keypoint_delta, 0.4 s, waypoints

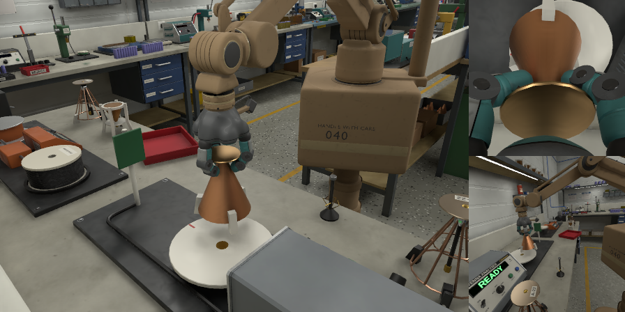R -35 328 640, 0 100 1, 37 1 -93, 31, tips 0 -26 117, 23 13 117, -23 13 117. Camera 1491, -2 44 90, 100 4 0

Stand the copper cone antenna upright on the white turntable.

R494513448505501484497500512t500505497i494495497m506495497
